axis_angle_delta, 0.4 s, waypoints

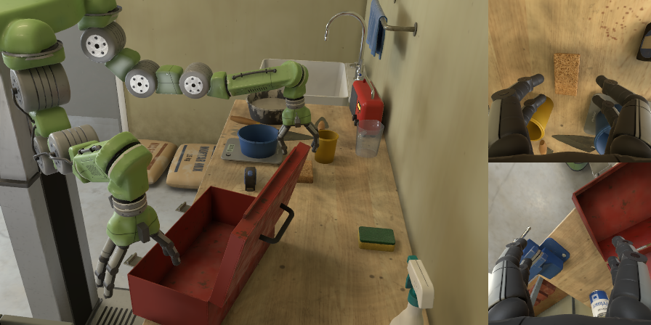R 428 -549 1108, 0 0 -100, 69 72 0, 126, tips 18 -74 147, 18 74 147, -18 74 147, -18 -74 147. L 716 204 1009, 14 -2 -99, -99 -8 -14, 79, tips 19 48 146, 18 -48 146, -18 -48 146, -18 47 147. Camera 731 -1241 1770, -12 86 -50, 99 14 1

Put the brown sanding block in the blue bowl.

right position: 0.0 0.0 0.0; rotation: 0.73 0.68 -0.09 0.1
left position: 2.2 1.3 -0.2; rotation: 0.19 -0.96 0.18 1.3; gripper: 8.0; thumb: 0.0 0.0 0.0; index: 0.0 0.0 0.0; middle: 0.0 0.0 0.0; ring: 0.0 0.0 0.0
